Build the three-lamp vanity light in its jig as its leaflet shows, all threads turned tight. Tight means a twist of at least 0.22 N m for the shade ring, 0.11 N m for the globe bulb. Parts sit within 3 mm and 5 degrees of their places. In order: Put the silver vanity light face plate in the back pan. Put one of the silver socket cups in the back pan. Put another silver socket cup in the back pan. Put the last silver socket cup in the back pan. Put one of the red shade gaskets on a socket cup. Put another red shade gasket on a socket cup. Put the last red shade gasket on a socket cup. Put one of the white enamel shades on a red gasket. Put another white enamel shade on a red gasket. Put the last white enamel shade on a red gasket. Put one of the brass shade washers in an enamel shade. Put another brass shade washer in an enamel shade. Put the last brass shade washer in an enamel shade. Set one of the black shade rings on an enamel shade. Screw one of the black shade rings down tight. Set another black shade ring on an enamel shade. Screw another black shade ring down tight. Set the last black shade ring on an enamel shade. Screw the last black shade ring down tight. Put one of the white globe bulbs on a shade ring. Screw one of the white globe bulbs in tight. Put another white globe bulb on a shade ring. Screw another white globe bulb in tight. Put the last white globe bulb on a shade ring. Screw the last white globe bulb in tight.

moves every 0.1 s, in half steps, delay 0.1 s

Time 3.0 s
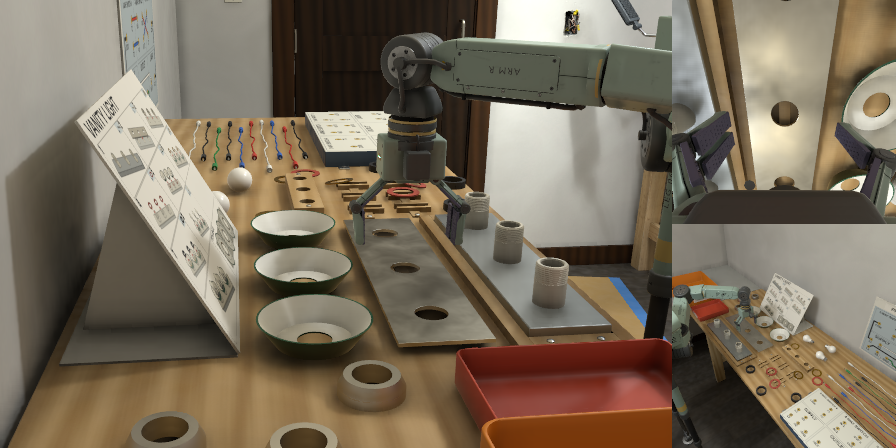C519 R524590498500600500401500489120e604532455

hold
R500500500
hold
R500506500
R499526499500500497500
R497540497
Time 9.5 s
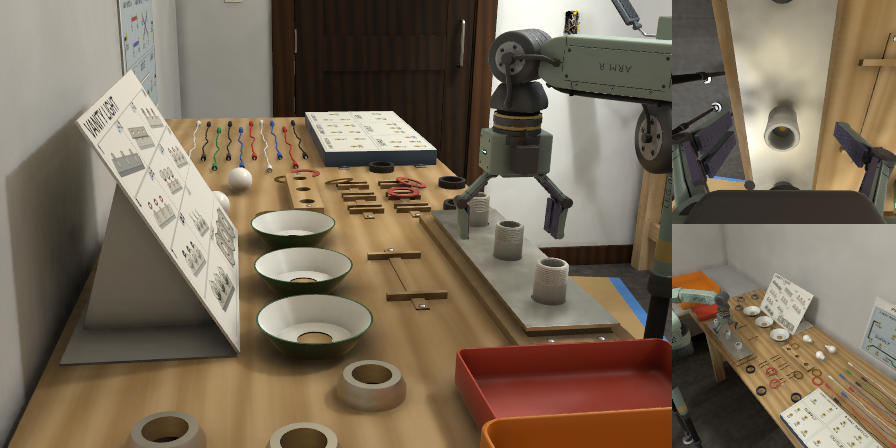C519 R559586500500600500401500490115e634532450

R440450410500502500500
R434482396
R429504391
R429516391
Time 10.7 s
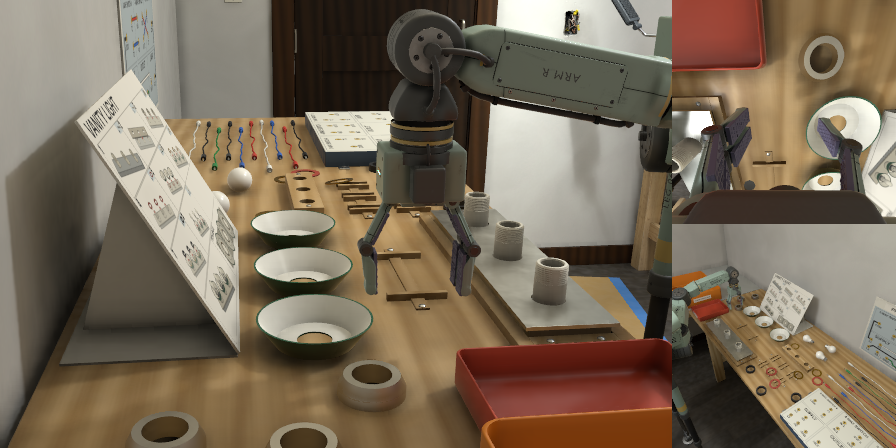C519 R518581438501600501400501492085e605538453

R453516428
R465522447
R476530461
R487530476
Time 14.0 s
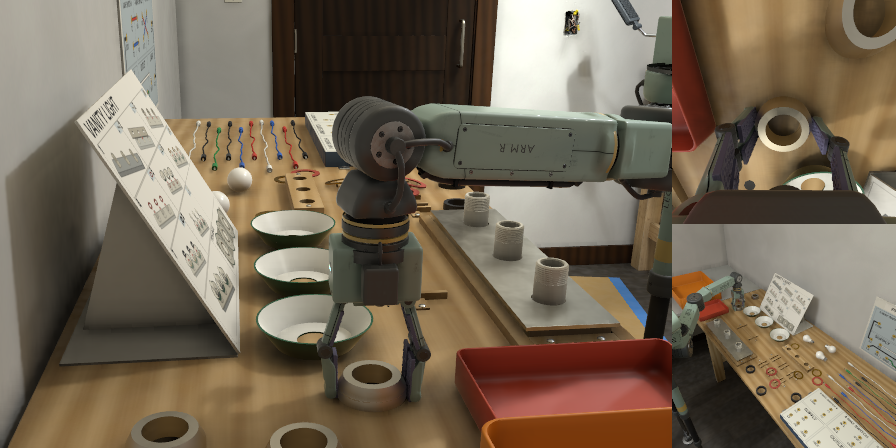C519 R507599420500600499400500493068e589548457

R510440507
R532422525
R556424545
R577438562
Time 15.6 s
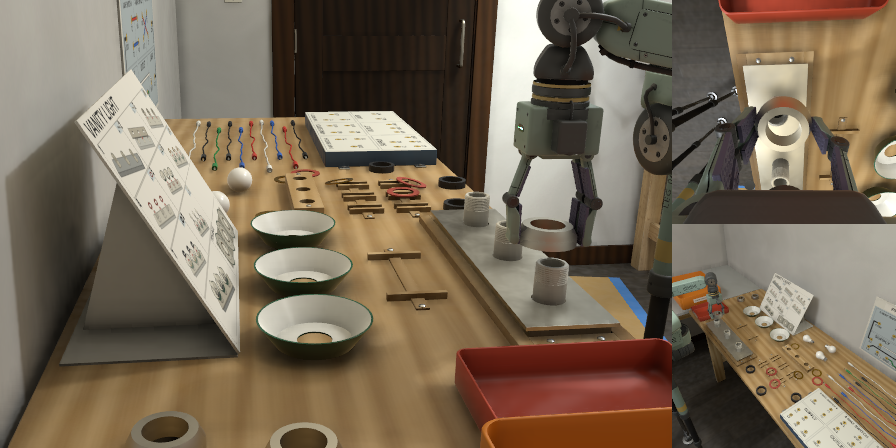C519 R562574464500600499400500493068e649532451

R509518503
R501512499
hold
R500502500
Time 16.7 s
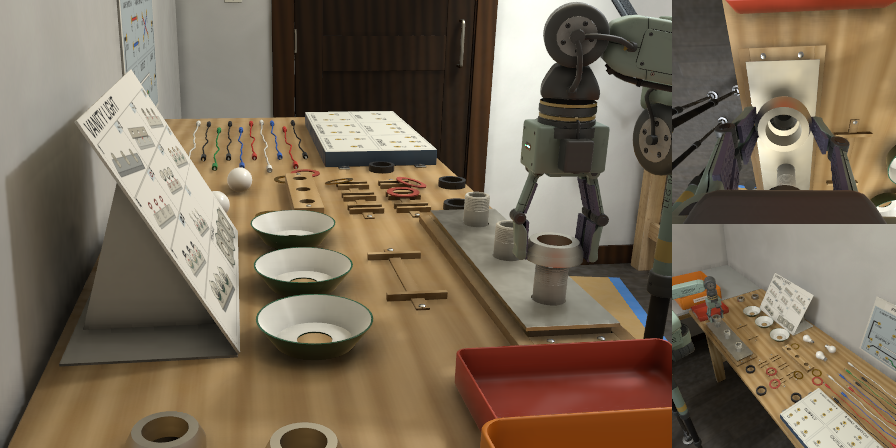C519 R564580465500600499400500493068e652536451

R500532500
R501540501
R500540500
R500534500
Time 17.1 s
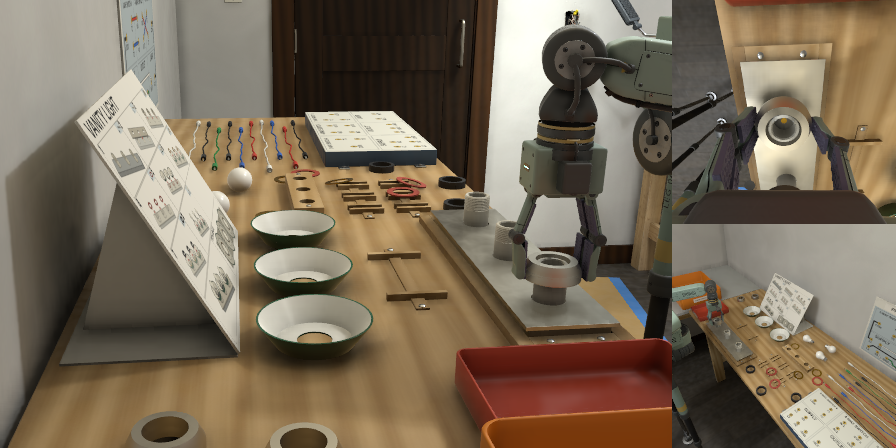C519 R564586464500600499400500493068e652539450

R500524500
R500514500
R500506500
R500502500
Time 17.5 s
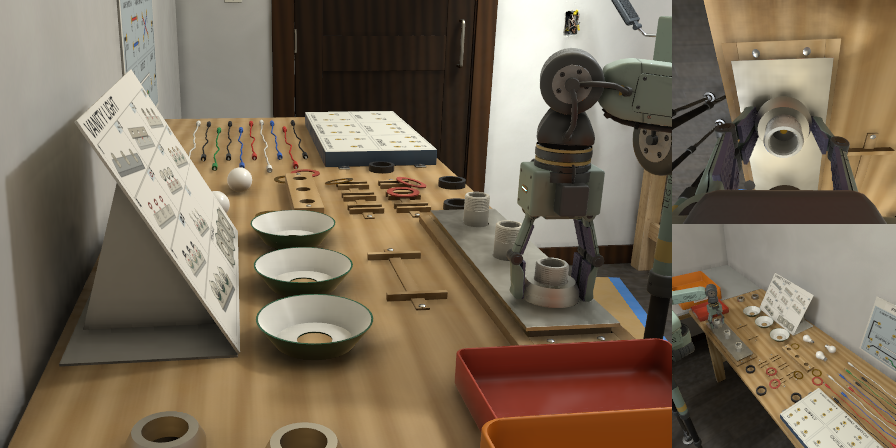C519 R564592464500600499400500493068e653542449

hold
hold
R500500500500500500514
hold
hold
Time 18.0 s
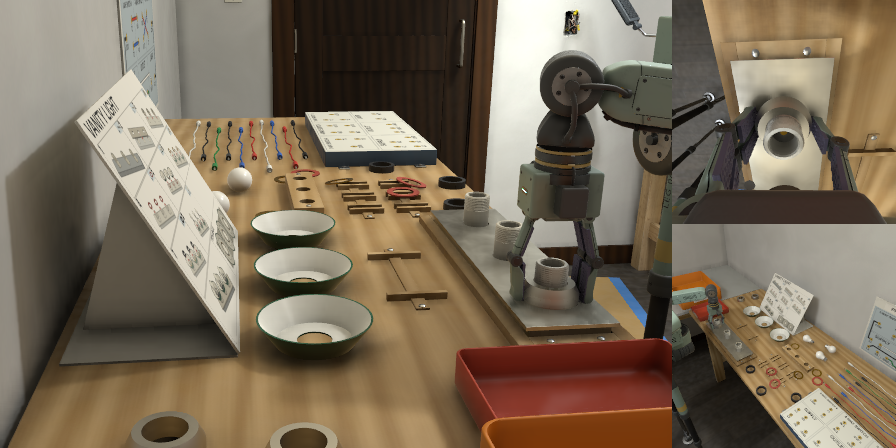C519 R564592464500600499400500493068e653542449

hold
hold
hold
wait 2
R500480500
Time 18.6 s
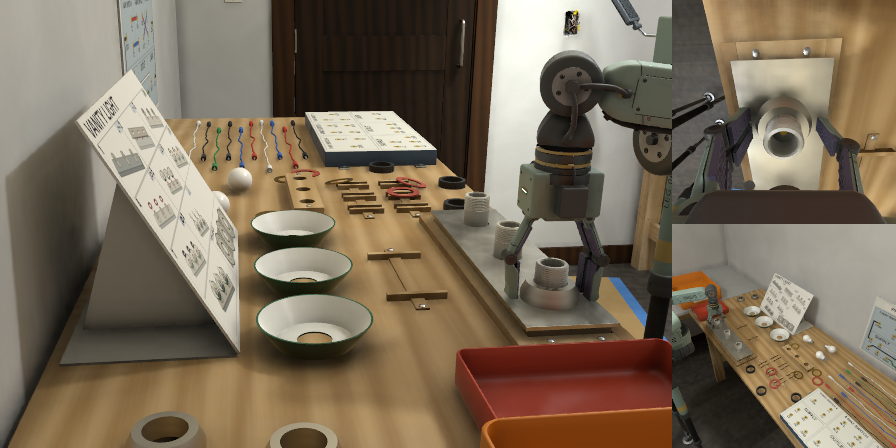C519 R564592464500600499400500493082e653542449

R500458500
R500440500
R500436500
R500444500e496470507
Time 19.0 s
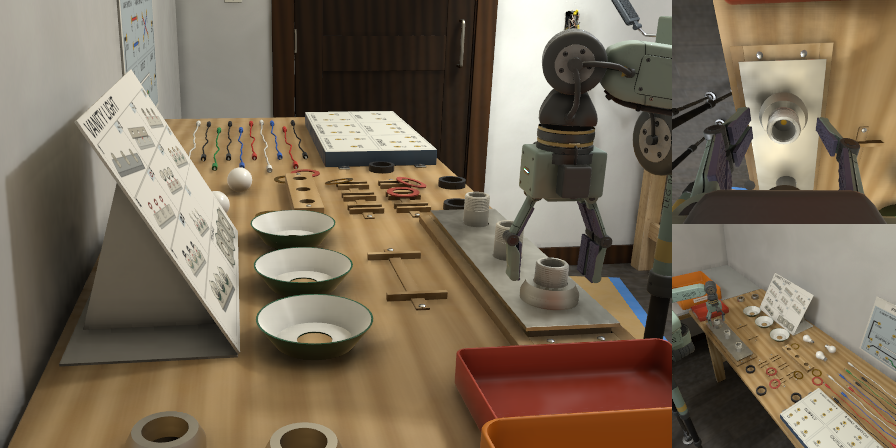C519 R564585464500600499400500493082e652538450

R500458500e496474507
R500478500e499486504
Re499496501
hold
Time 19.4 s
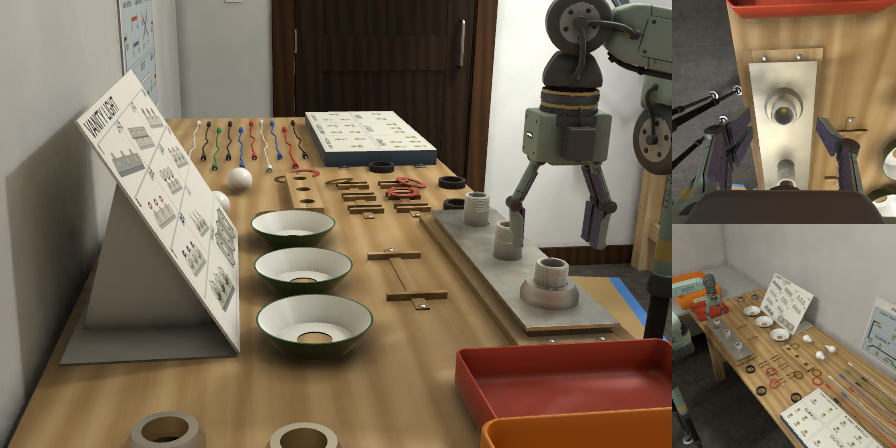C519 R564576464500600499400500493082e652533451

R500500500
hold
B503504500
B508511500
B513518500
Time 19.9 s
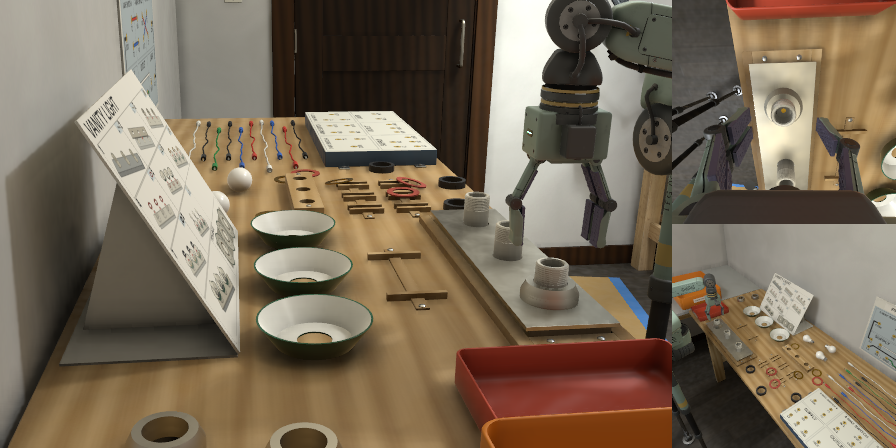C519 R564575464500600499400500493082e651533451

B517525500
B522531499
B525535499
B527538500
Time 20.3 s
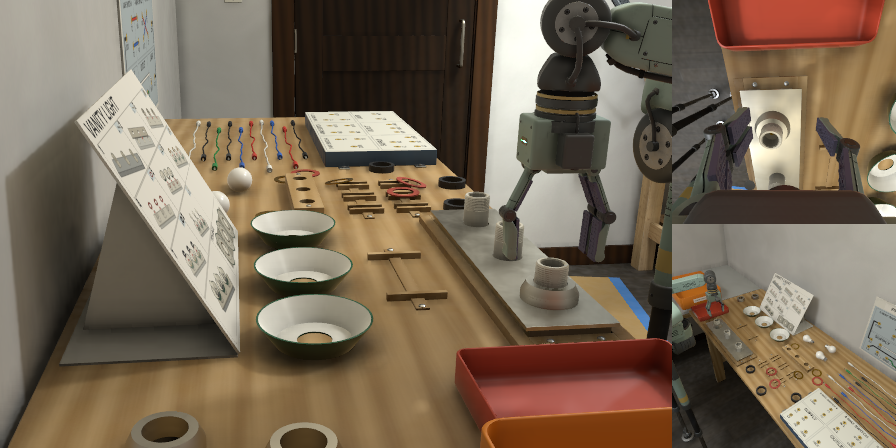C519 R559575450500600499400500493082e647533439

B528540500
B528540500
B526538499
B523533499
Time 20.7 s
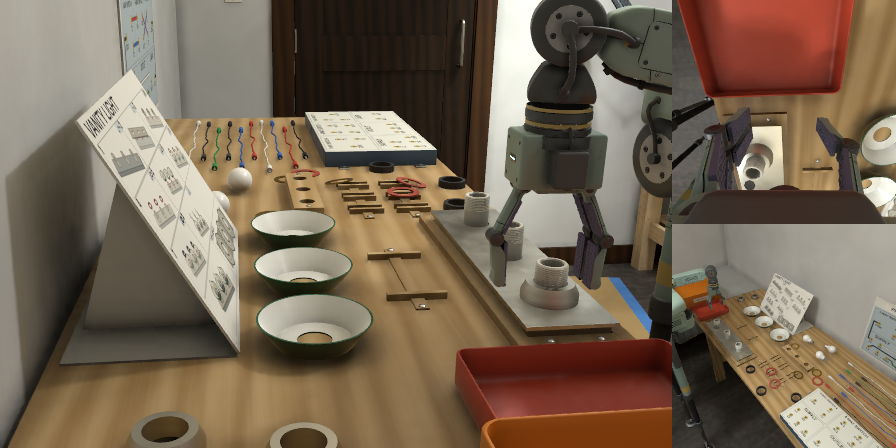C519 R551576431500600500400500493082e639533420

B520528500
B517523500
B512517500
B506509500
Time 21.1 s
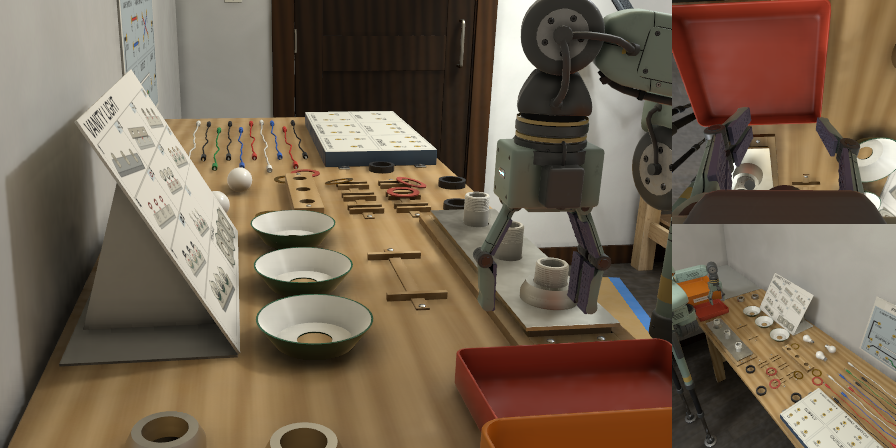C519 R545576418500600500400500493082e633533406

hold
hold
hold
hold
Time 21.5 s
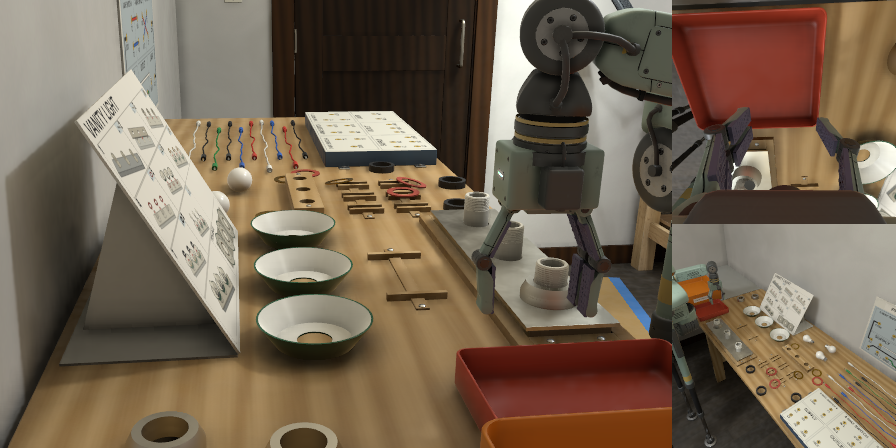C519 R545575417500600499400500493082e632533403

hold
hold
R470504491500484503503
R436506483502466504500
R406510477502450504500
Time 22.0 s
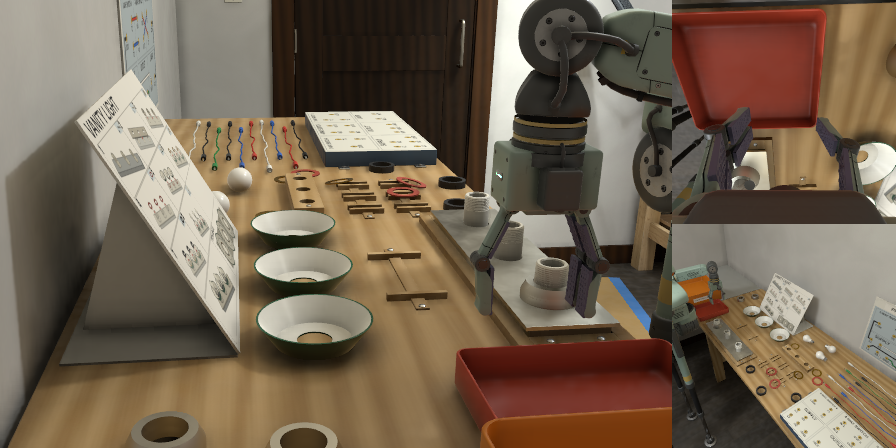C519 R543576416499600499401499489082e631533403

R392510472502440507500
R379510468500434508500
R379512468502434510500
R376512468503432508500
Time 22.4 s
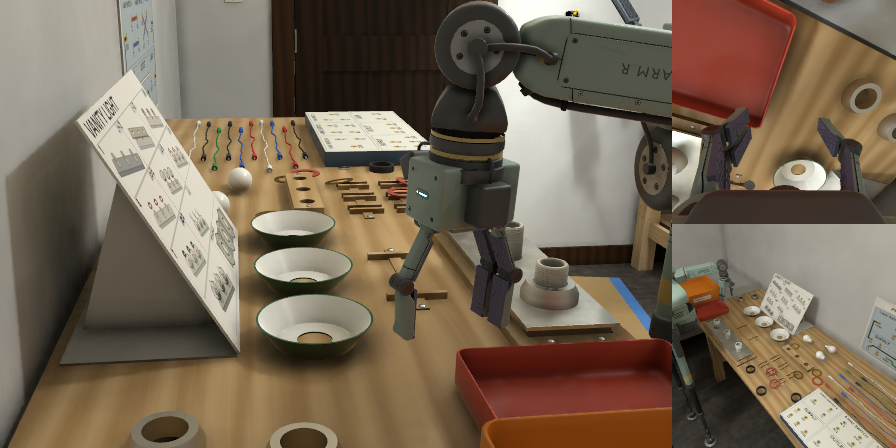C519 R521578410496600500414496449085e612530402

R378512466504432510500
R378512469504434510500
R376512468504434510500
R383510469504436510500
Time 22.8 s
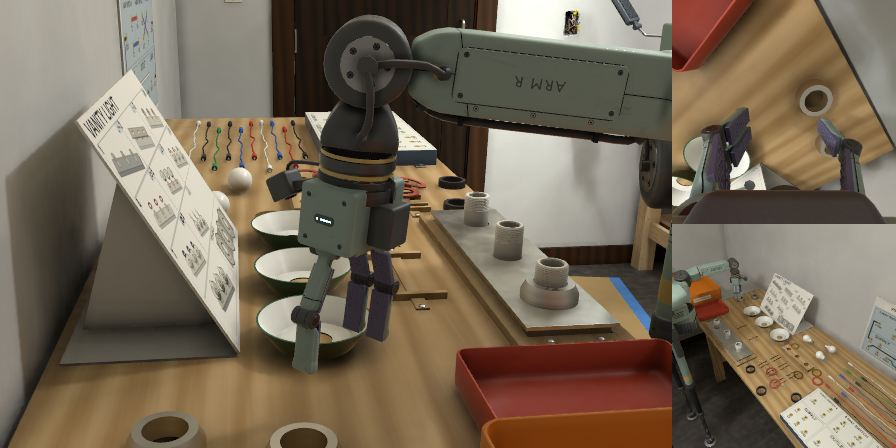C519 R495580403490600500448495414085e590531405

R395510471504442510500
R406510474506448508500
R420512479504456507500
R439518483503468506500
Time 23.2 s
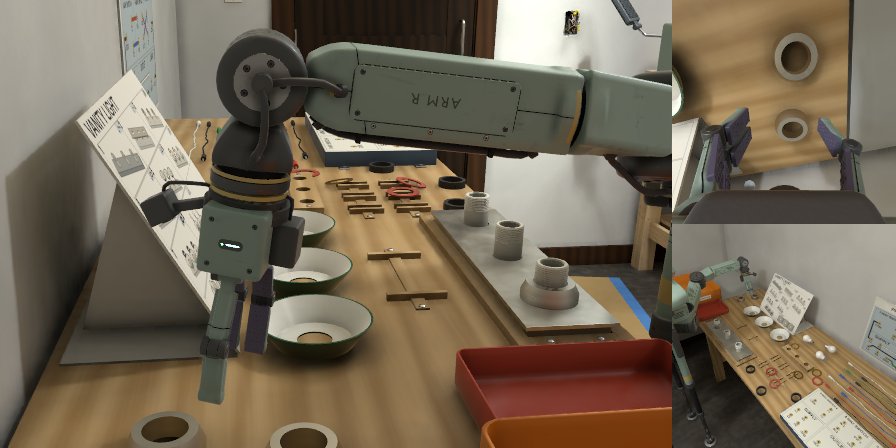C519 R472583397486599500489499401085e569535413

R457524490500478506500
R474526492500488503500
R487520496
R496512499
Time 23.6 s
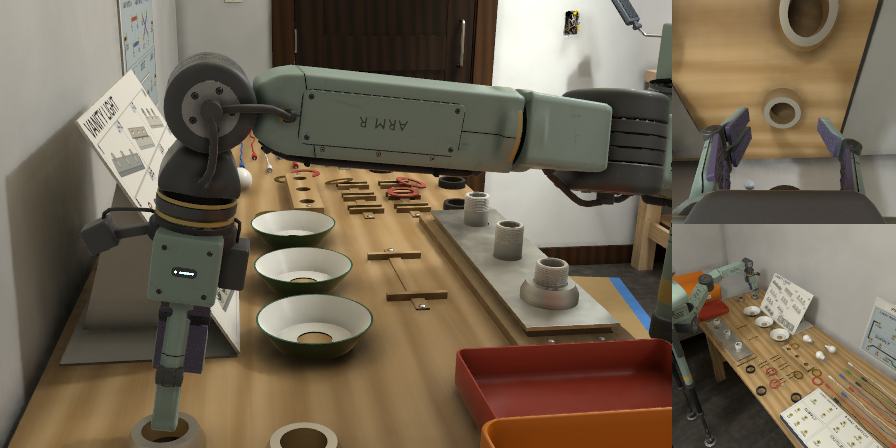C519 R462587395483599499507500400085e559539419

R499506499499500501500
hold
R500502500
hold
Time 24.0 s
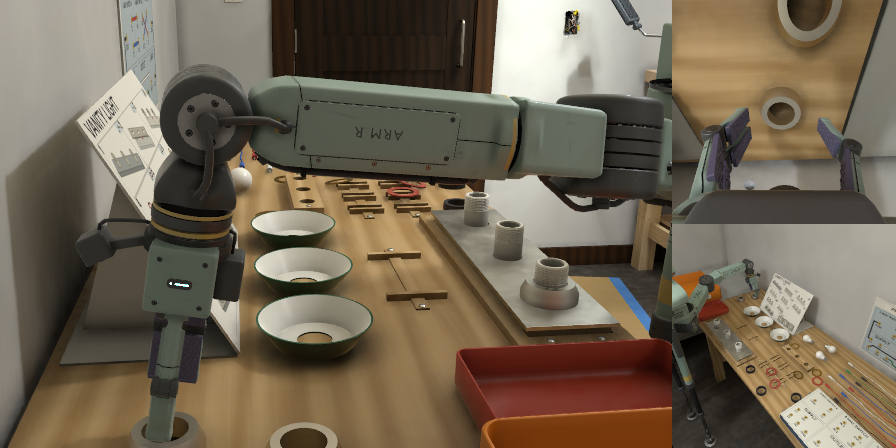C519 R461589395483598499507500400085e559540419

hold
R502518504
R502536507501500499500
R499542504
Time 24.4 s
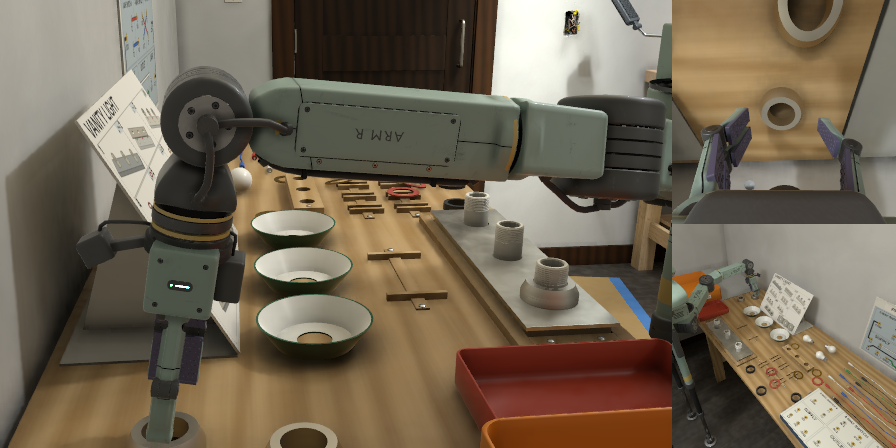C519 R462590395483598499507500400085e559540418

R494534503
R496524502
R497514500
R500506500
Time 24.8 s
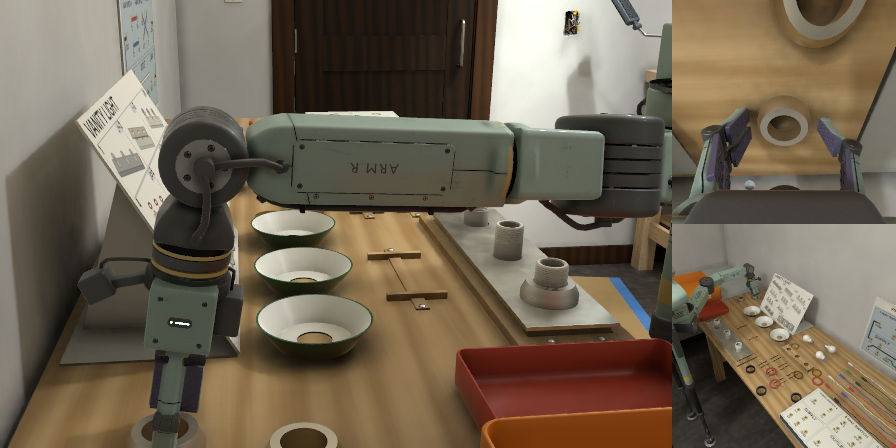C519 R461598396483599499507500400085e559544418

hold
R500500500
R500500500500500500477
R500500500
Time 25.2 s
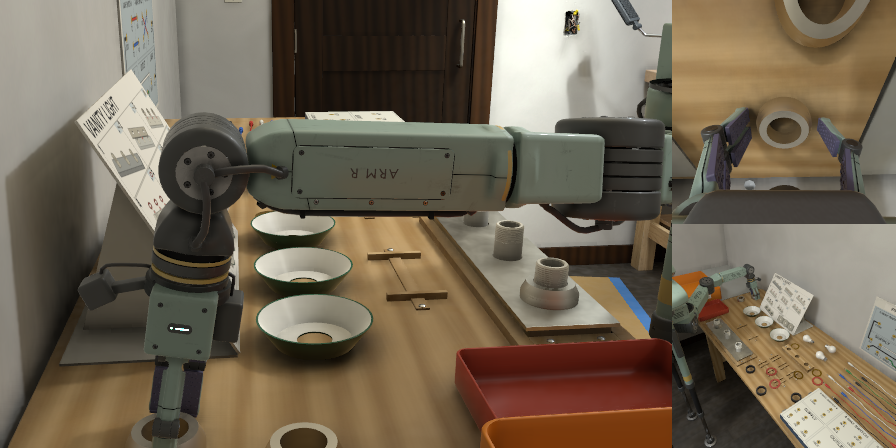C519 R461598396483599499507500400085e559544417

hold
hold
hold
hold
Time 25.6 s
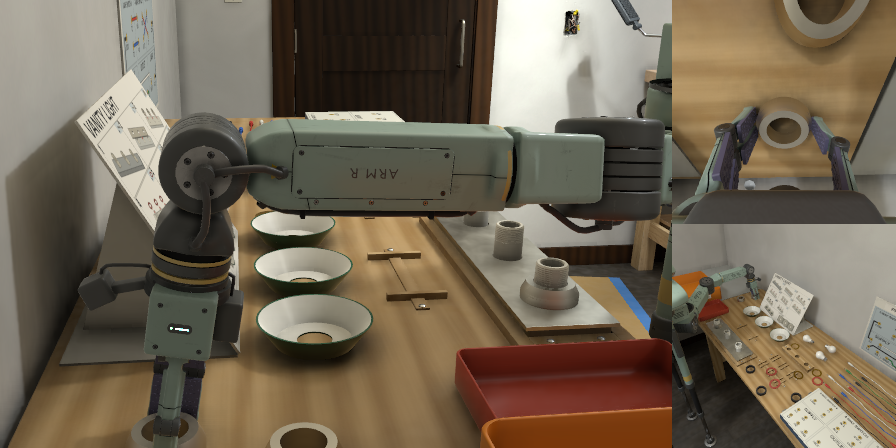C519 R461598396483599499507500400069e559544417

hold
hold
R500500500500500500490
hold
hold
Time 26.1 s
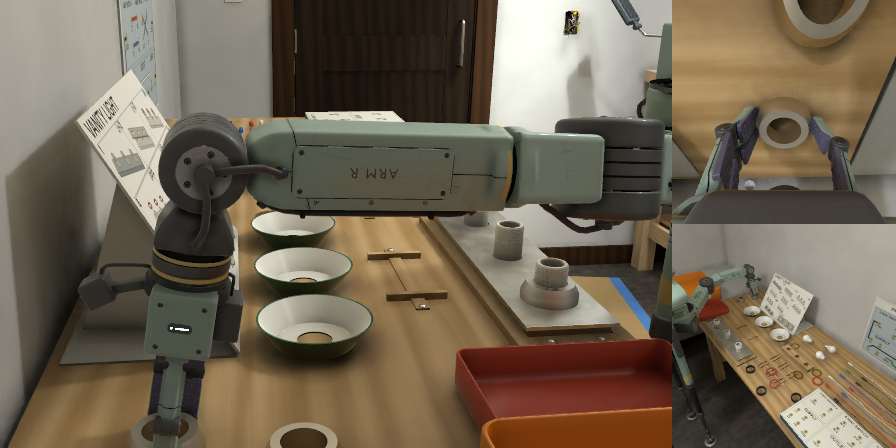C519 R461598396483599499507500400068e559544417

hold
hold
R507474510500506500500
R519450521500514500500
R544442547500536500500
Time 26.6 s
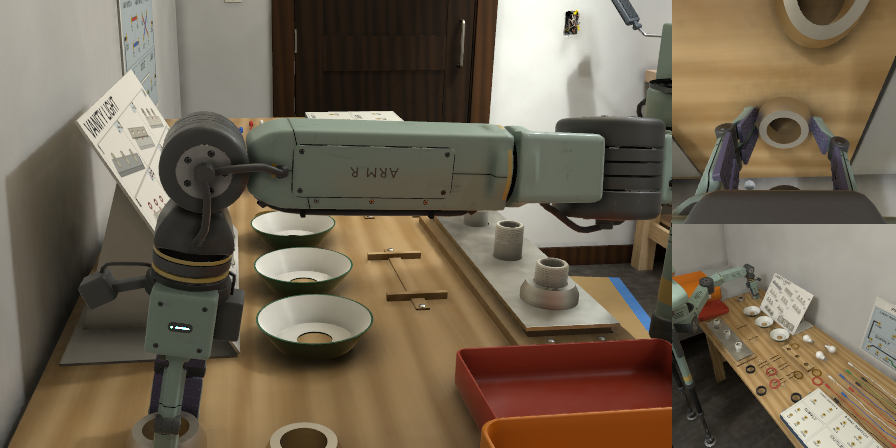C519 R461597396483599500505500400068e560543417

R567456572500558500500
R580466584501570499500
R584468591501574499500
R586472593503574497500
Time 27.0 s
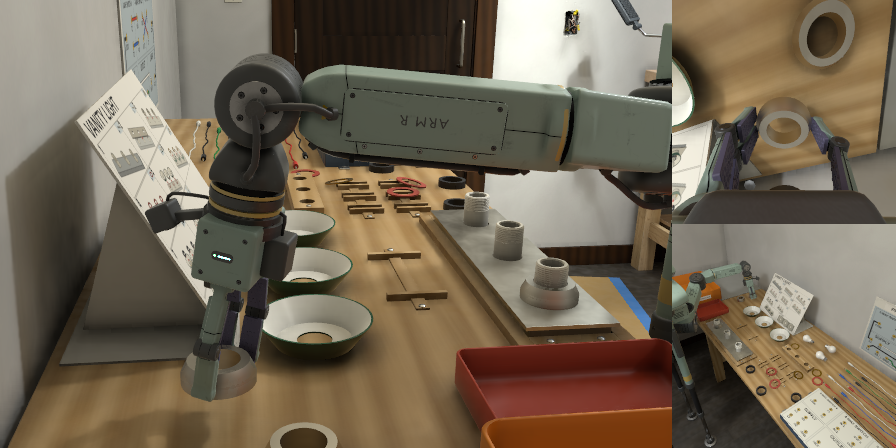C519 R474587410483599504469499405068e574536410

R584476591503572497500
R584480591503572497500
R587484594501576499500
R586486593501576499500
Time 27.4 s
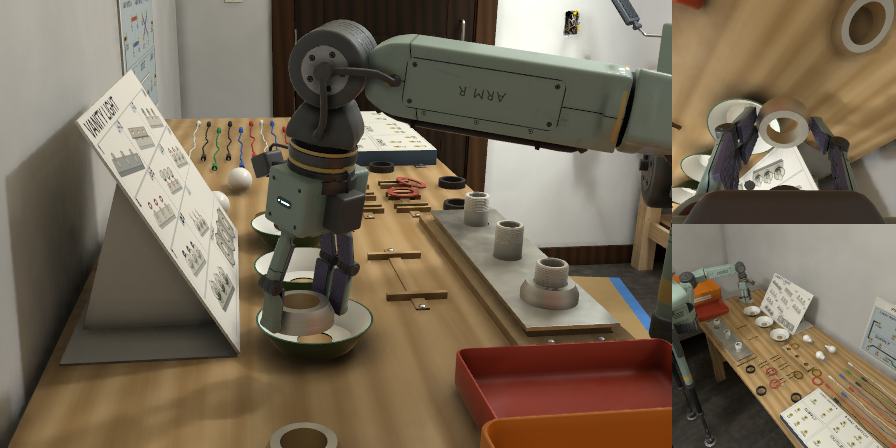C519 R492581429488599512425499434068e587534405

R586488593503574497500
R586488593503574497500
R587488594501574499500
R587488594501576499500
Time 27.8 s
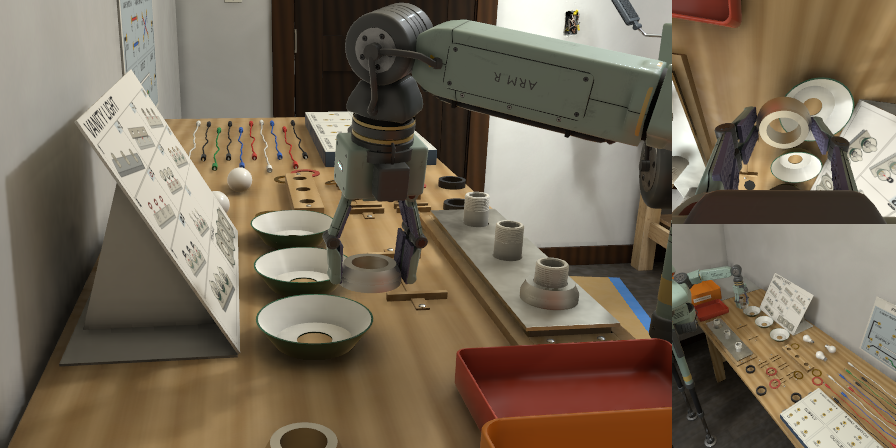C519 R510579449497599516402499482068e593536403

R584488591503574497500
R586488593503574497500
R586488593501574499500
R584488591501574499500e462500511
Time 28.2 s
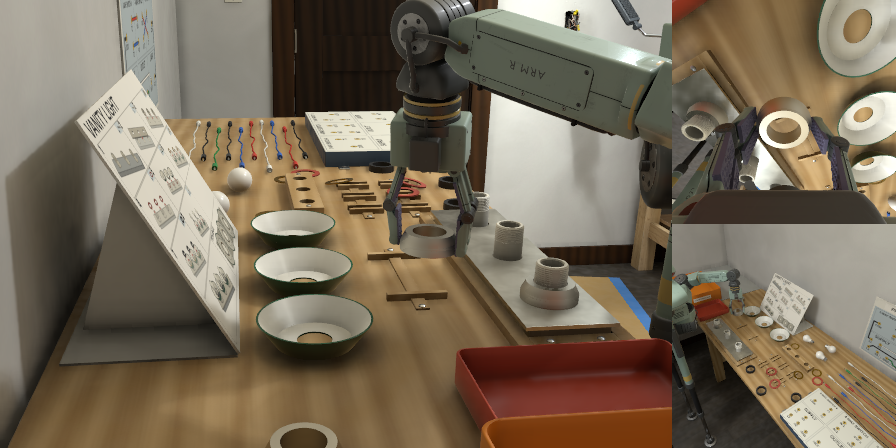C519 R529576468506599515407500537068e592538402

R586490593501574499500
R581490589503572497500
R573490580503564497500
R564490569500556497500
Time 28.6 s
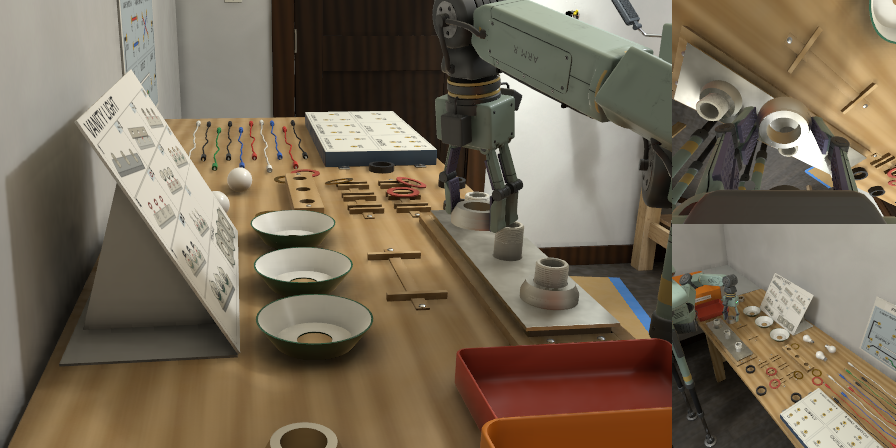C519 R547574487512599510438500579068e583538406

R555494558500548497500
R541502547503538497500e453494527
R525512532503528497500
R512518517501514499500
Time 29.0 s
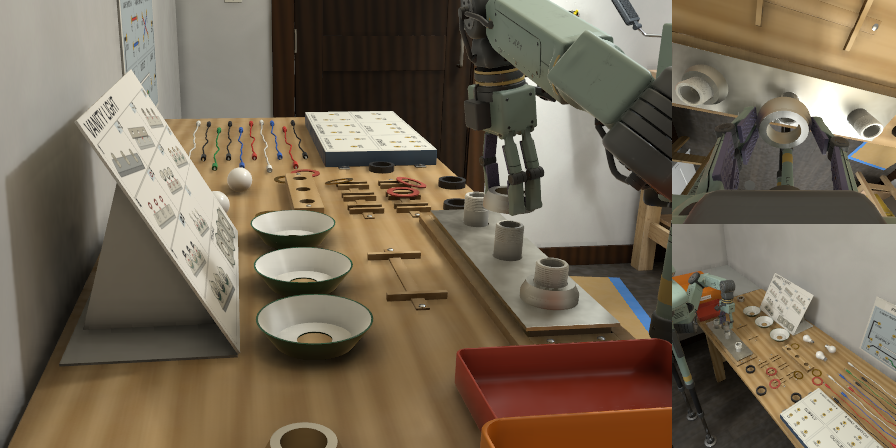C519 R558573500516599505470501595068e570535412

R504518507
R500512503
R499506501
hold
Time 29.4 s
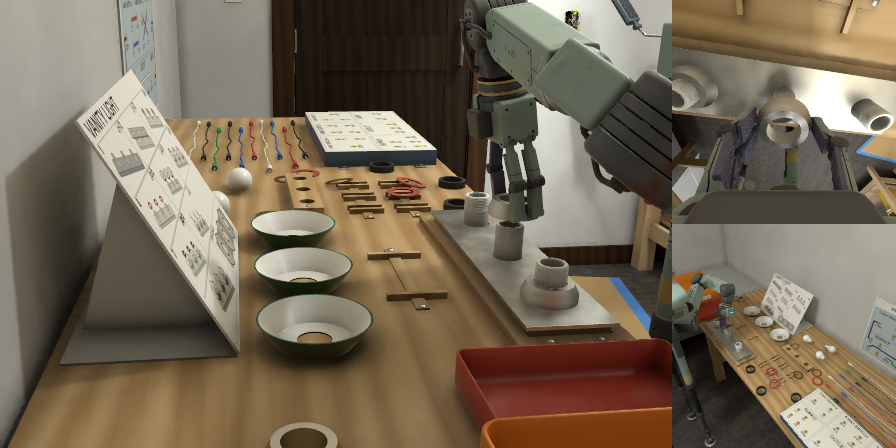C519 R560576502517598504476500597068e568537413

hold
hold
R497510497
R494518494
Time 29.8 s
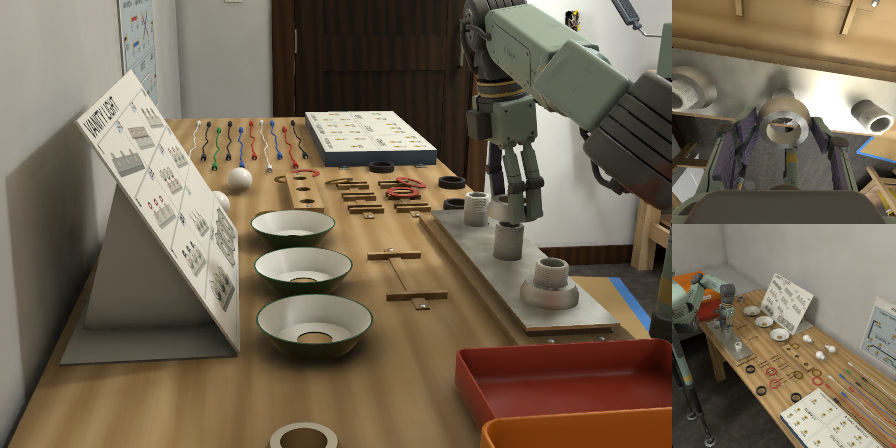C519 R560577502517598504476500597068e568537413

R496522496
R499522499
R500530500
R500538500
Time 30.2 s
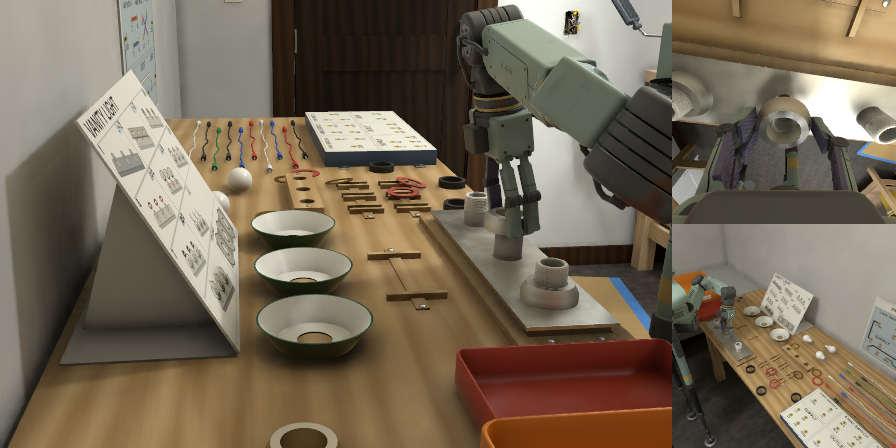C519 R559582501517598504476500597068e568540412

R500542500
R499536501
R500526500
R500516500
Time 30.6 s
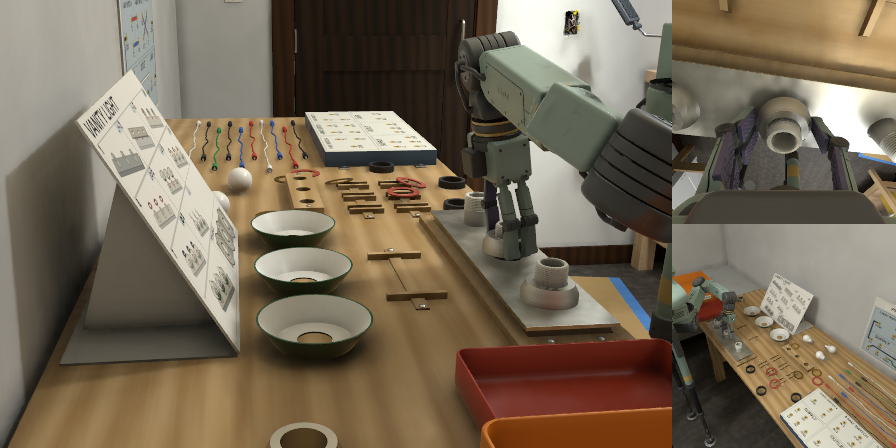C519 R559590501517598504476500597068e567544412

R500506500
hold
hold
R500500500500500500514
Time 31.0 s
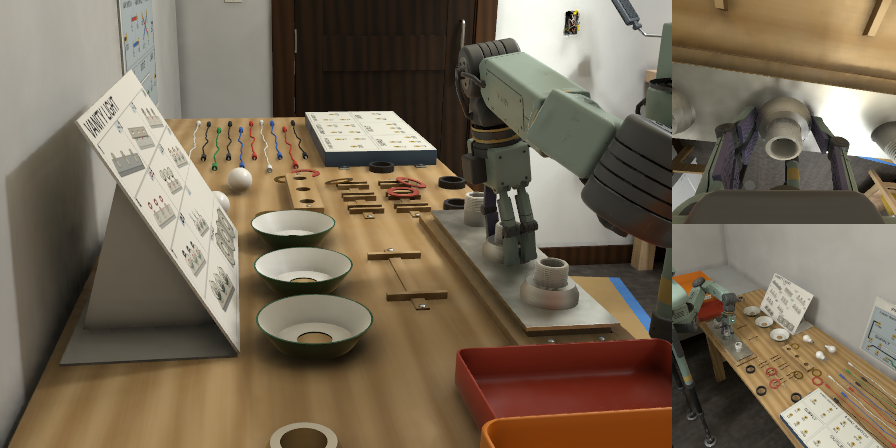C519 R559592501517598504476500597068e567545411

hold
hold
hold
hold
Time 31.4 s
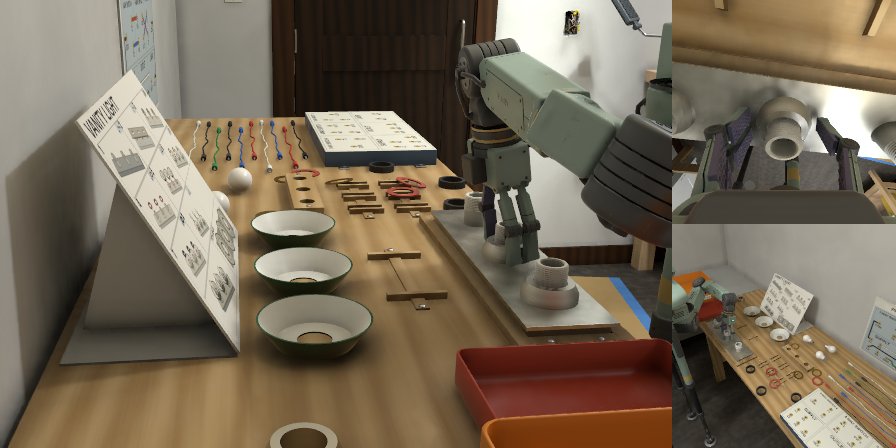C519 R559592501517598504476500597082e567545411

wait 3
R500468500e504478501
R497436494500500500503
R479424467499498501500e532468489
R462436436499496501500e566464474
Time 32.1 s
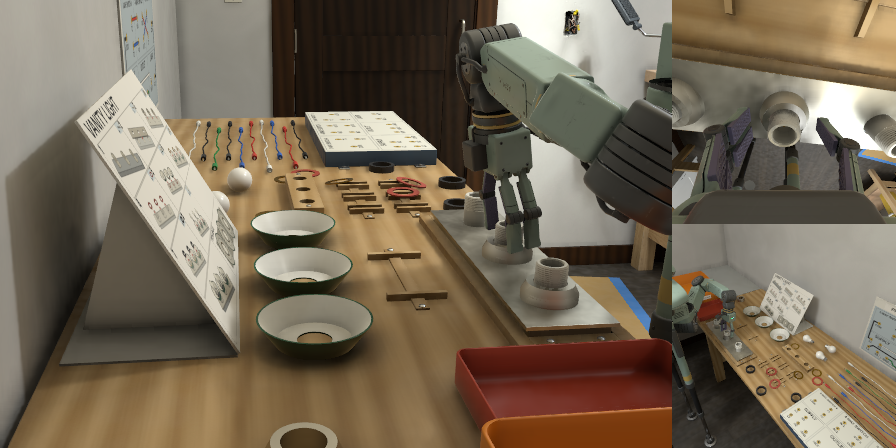C519 R559585501517599504475500597083e568541412

R444460411499492504500e595458467
R437490398499490504500e594472471
R431506390496490504500e584478478
R431510387496490504500e566492483
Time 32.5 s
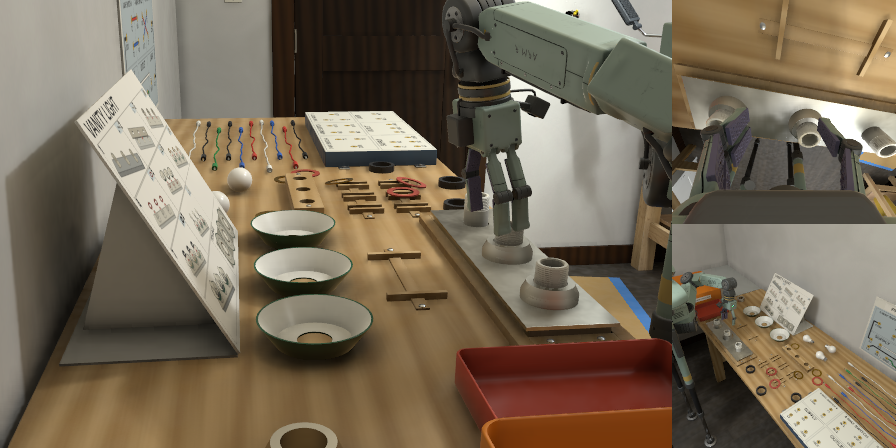C519 R548576484514599505471500596085e585535406

R434510390497490506500e551500487
R432510389497490506500e545488493
R432510391496490507500e527490498
R429510389494490506500e510506496
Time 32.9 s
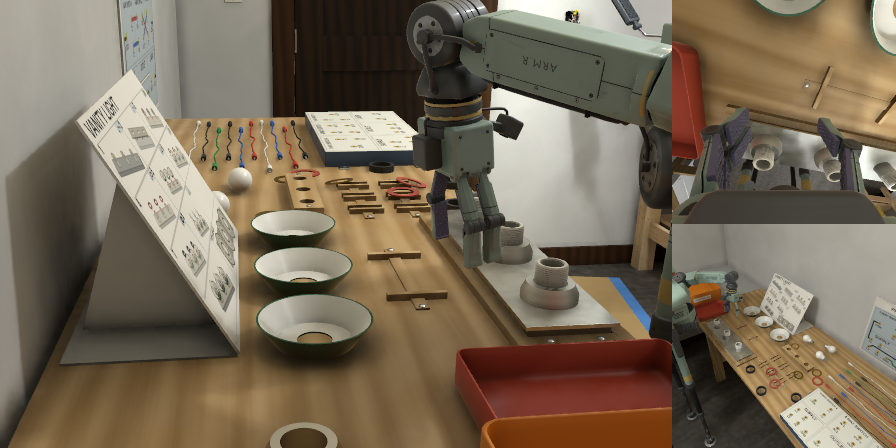C519 R534578461511599505464500593085e597533403

R431512390496490504500e498514496
R432512391496490507500e491516497
R432510391496490507500
R431510390496490507500
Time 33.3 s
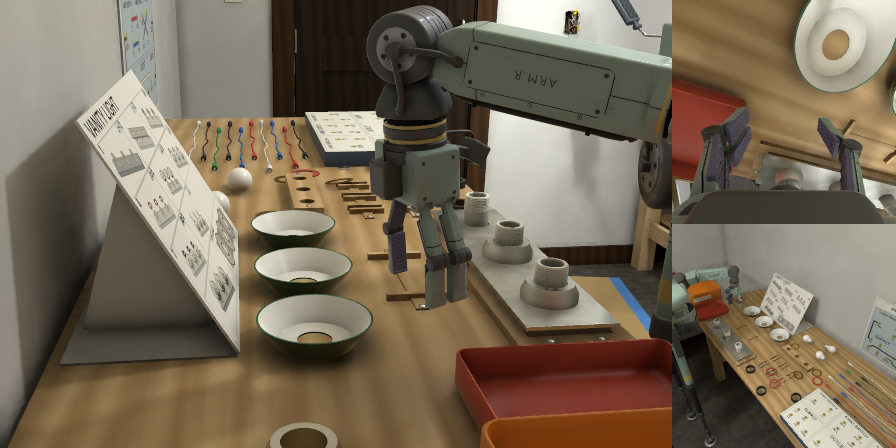C519 R519580438508600503457500590085e597535402

R431512390494490506500
R432512391494490506500
R435510397496492504500
R438510405497492506500
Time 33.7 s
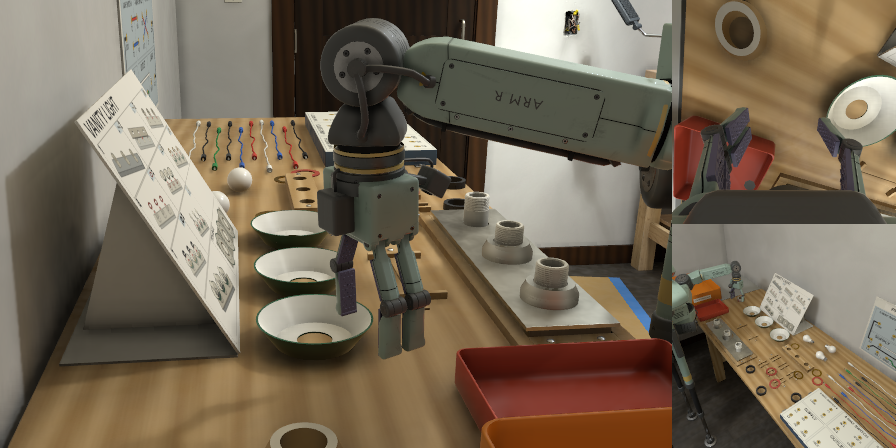C519 R505582414504600502450500587085e591538403

R446510415497492506500
R454510429496494504500
R463518446496496504500
R474526461496496504500
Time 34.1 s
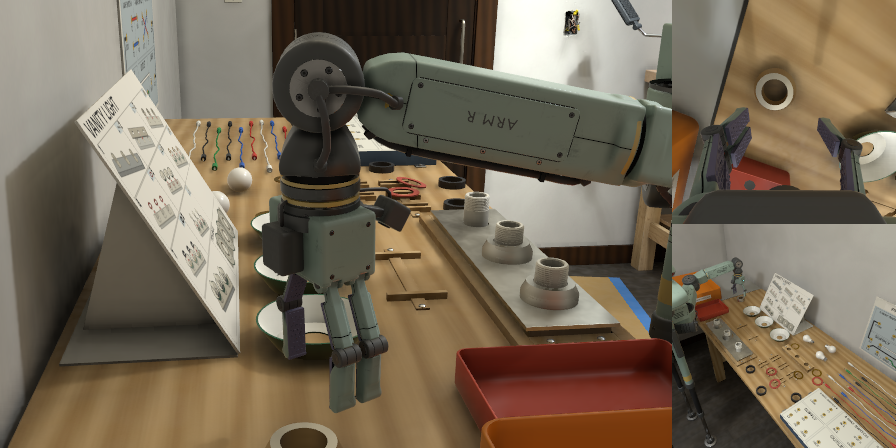C519 R494584396502600502446499584085e581540406

R485528478
R493522493
R497514500
R500508500
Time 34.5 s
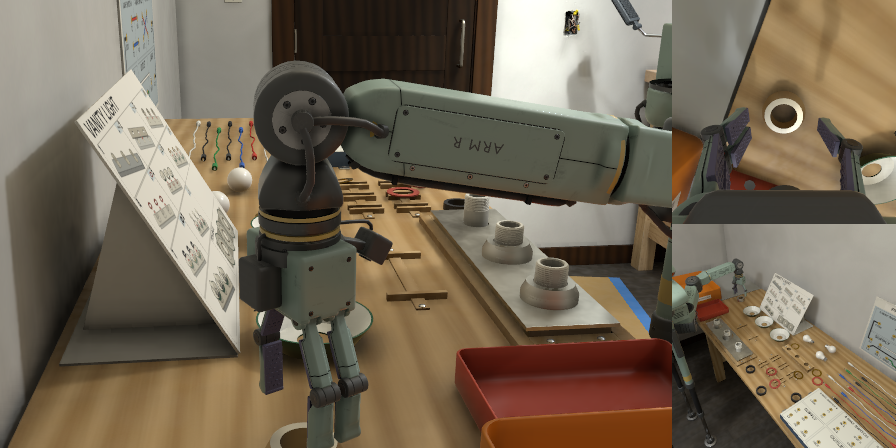C519 R490589391500600500444500583085e578543406

hold
hold
hold
R501520501
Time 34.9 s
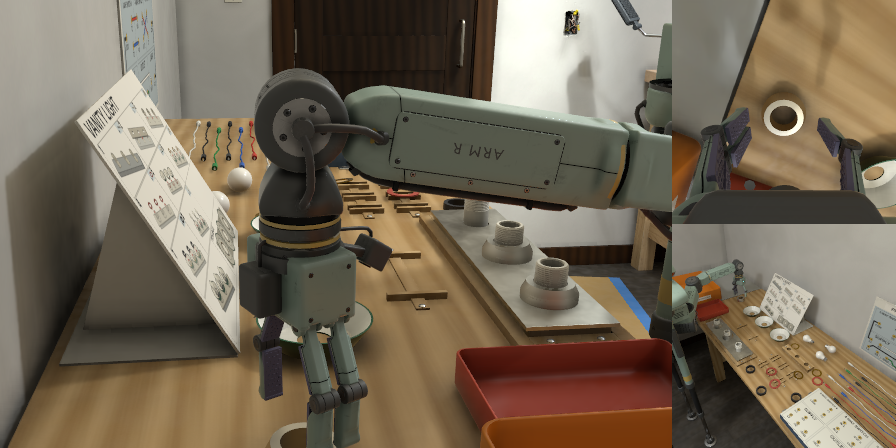C519 R490590391500600500444500583085e578543406

R504538501497500500500
R504542501
R503532500
R501524501
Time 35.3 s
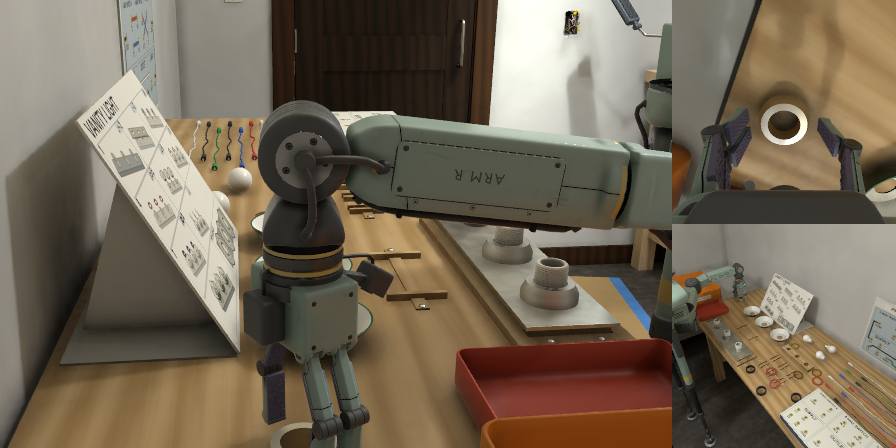C519 R491597391500600499444501583085e579546405

R500516500
hold
hold
R500500500500500500477
hold
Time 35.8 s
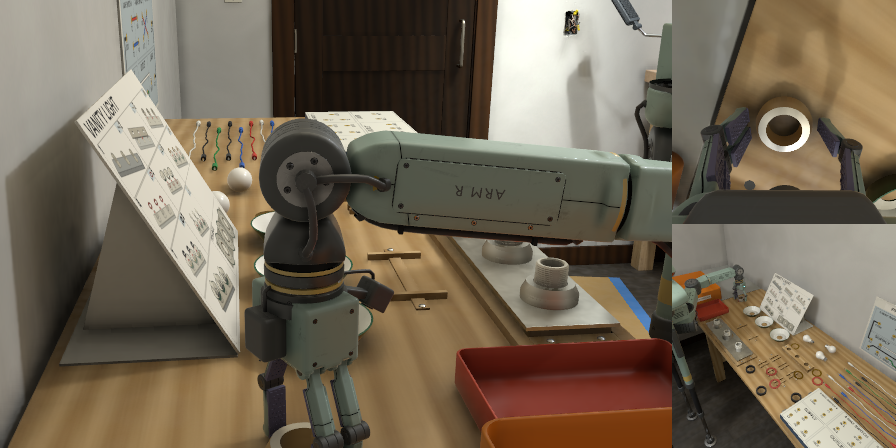C519 R491599391500600499444501583085e580548404

hold
hold
hold
hold
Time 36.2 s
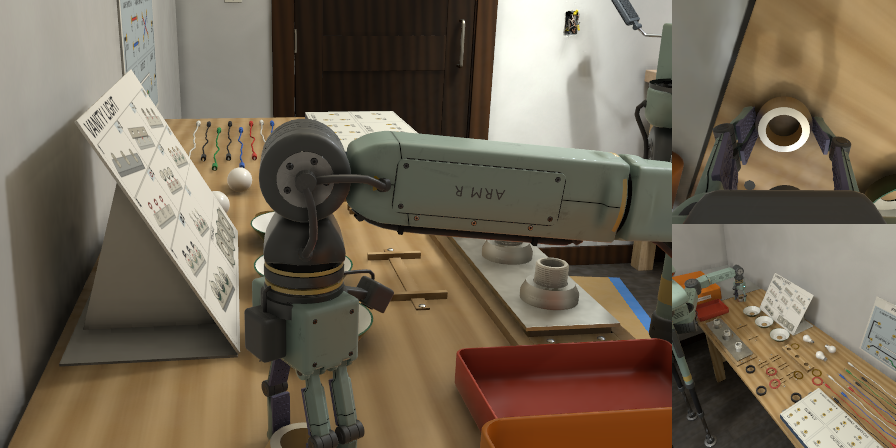C519 R491599391500600499444501583069e580548404

hold
hold
R500500500500500500490
hold
hold
